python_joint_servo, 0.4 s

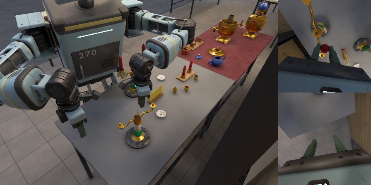R joints 103 43 -75 100 -93 102 -42, 498 -222 1042, 1 -1 -100, 99 14 1, 54. L joints 113 23 -97 100 93 -85 150, 456 66 991, 0 1 -100, -96 28 1, 28. Torso joints 467. Base. Camera 932 -219 1565, -64 37 -68, 50 87 0
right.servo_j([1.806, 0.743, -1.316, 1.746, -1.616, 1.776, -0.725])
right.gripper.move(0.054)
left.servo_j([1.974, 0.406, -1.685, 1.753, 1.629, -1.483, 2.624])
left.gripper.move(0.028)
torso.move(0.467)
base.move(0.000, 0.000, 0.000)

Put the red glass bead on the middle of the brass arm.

right.servo_j([1.805, 0.743, -1.316, 1.746, -1.616, 1.775, -0.725])
left.servo_j([1.975, 0.307, -1.666, 1.606, 1.641, -1.500, 2.576])
left.gripper.move(0.019)
